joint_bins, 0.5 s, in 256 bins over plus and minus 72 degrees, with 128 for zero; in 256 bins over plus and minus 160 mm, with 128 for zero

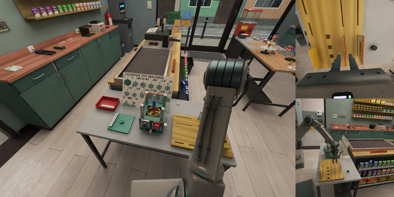R joints 15 36 -26 100 20 47 54, 496 -290 124, 2 -1 -100, 97 -24 2, 24. Torso joints 518. Base. Head -1 41. Camera 7 148 734, 75 -2 -66, -3 -100 0

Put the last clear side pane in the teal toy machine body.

129 129 128 128 129 127 128 57 128 128 128 128 128 128
